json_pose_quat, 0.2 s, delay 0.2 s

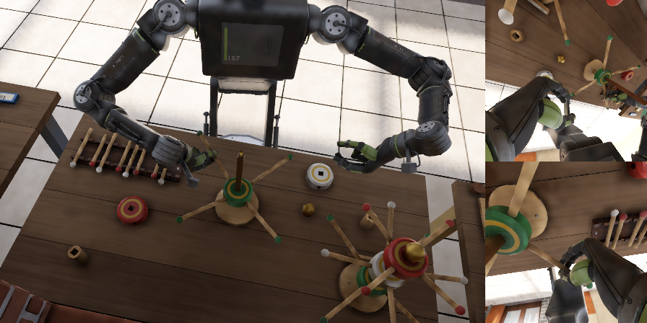R 294 -101 126, -60 71 -37, 6 -42 -91, 7, tips 16 37 124, 24 59 125, 6 59 125, -10 42 56, -22 41 51. L 361 249 277, -45 -87 -21, -27 -9 96, 30, tips 15 -24 124, 23 -70 126, 7 -69 125, -10 -40 66, -21 -39 60. Base. Camera 893 -45 1073, -52 3 -85, -2 100 5
{"right": {"position": [0.294, -0.101, 0.126], "rotation": [0.504, -0.804, -0.194, 0.249], "gripper": 0.007, "thumb": [0.016, 0.037, 0.124], "index": [0.024, 0.059, 0.125], "middle": [0.006, 0.059, 0.125], "ring": [-0.010, 0.042, 0.056], "little": [-0.022, 0.041, 0.051]}, "left": {"position": [0.361, 0.249, 0.277], "rotation": [0.623, 0.734, -0.257, -0.089], "gripper": 0.030, "thumb": [0.015, -0.024, 0.124], "index": [0.023, -0.070, 0.126], "middle": [0.007, -0.069, 0.125], "ring": [-0.010, -0.040, 0.066], "little": [-0.021, -0.039, 0.060]}, "base": [0.000, 0.000, 0.000]}

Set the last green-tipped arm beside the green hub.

{"right": {"position": [0.294, -0.100, 0.125], "rotation": [0.503, -0.804, -0.194, 0.251], "gripper": 0.009, "thumb": [0.016, 0.034, 0.124], "index": [0.024, 0.061, 0.126], "middle": [0.006, 0.061, 0.125], "ring": [-0.011, 0.042, 0.056], "little": [-0.021, 0.041, 0.051]}, "left": {"position": [0.361, 0.249, 0.278], "rotation": [0.622, 0.734, -0.257, -0.088], "thumb": [0.015, -0.024, 0.125], "middle": [0.006, -0.069, 0.126], "ring": [-0.010, -0.041, 0.066], "little": [-0.021, -0.039, 0.059]}}
